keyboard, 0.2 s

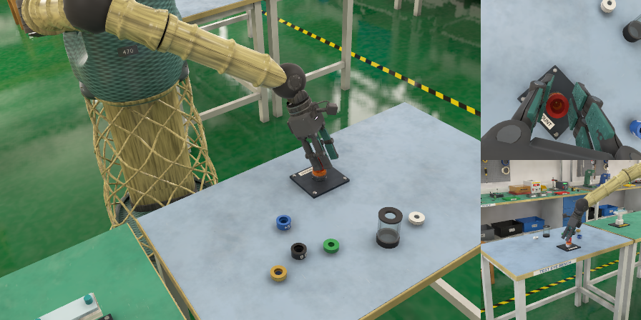R 147 776 1049, 36 91 -19, -47 0 -88, 34. Base. Camera 852, -6 59 81, 100 9 0

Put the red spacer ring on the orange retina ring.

> f5 x9
